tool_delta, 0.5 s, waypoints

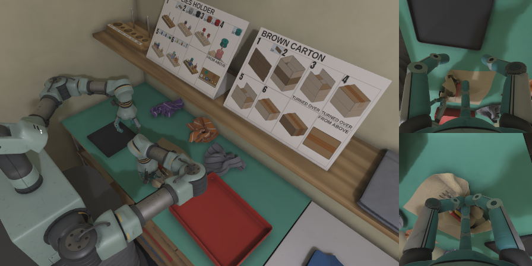R -156 1000 686, 13 99 8, -90 8 43, 0, tips 0 -10 142, 7 2 142, -6 4 141. L -292 924 922, 0 100 0, 7 0 100, 70, tips 0 42 147, 37 -21 147, -37 -21 146. Base. Camera 1043, 4 71 70, 100 -6 0

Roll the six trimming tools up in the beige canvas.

R493493487500500500526t500523484i470485473m528484474 L500500500500500500501t500500500i500500500m499500500 B500500500
